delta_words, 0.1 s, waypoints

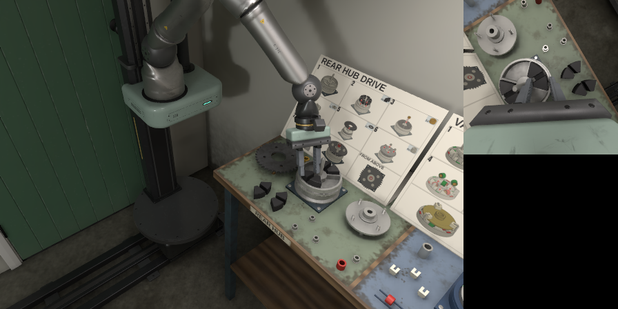R 222 667 714, 10 91 -41, -97 0 -24, 35. Base. Camera 1559, 1 65 76, 100 -1 0

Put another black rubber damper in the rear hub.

R up 50 near 2 tipaway 2 close 27 B500500500
